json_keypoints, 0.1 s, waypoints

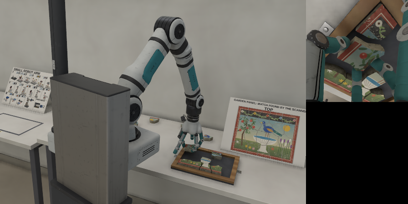R 514 -61 61, 0 0 -100, 7 -100 0, 45, tips 0 -31 146, 97 -32 142, 18 24 146, -18 25 147, -100 -32 140. Base. Camera -648 -639 746, 77 55 -33, 59 -80 5
{"arm": {"points": [514.2, -61.0, 180.8, 511.7, -29.1, 60.7, 516.4, -93.9, 61.0], "thumb": [0.0, -30.6, 146.2], "index": [97.2, -31.9, 141.8], "middle": [17.6, 24.4, 146.2], "ring": [-18.2, 24.7, 146.5], "little": [-99.9, -32.3, 140.1]}, "base": [0.0, 0.0, 0.000]}

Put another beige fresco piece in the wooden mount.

{"arm": {"points": [514.4, -61.1, 174.6, 512.3, -36.5, 54.5, 516.4, -86.7, 54.7], "thumb": [0.0, -22.5, 142.9], "index": [99.3, -32.6, 140.8], "middle": [13.6, 19.6, 143.8], "ring": [-13.3, 18.8, 143.4], "little": [-100.3, -32.4, 139.9]}, "base": [-0.1, 0.2, 0.000]}
